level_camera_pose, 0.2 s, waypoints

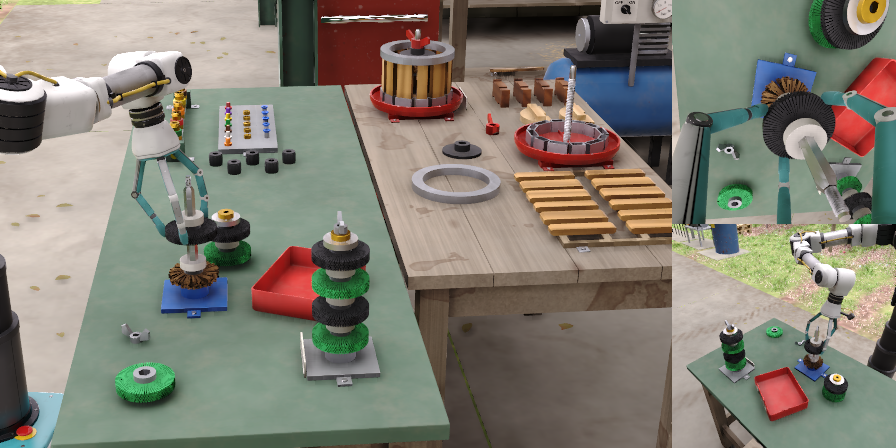R -287 807 1800, 20 98 -5, 95 -21 -21, 82, tips 0 -28 202, 50 29 201, -49 28 201. Base. Camera 947, 0 41 91, 100 0 0
R428702700520598495595479479082t500500500i500500500m500500500 B500500500

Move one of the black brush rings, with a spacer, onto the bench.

R428684700520598495595479479068t500508499i488494500m512494500
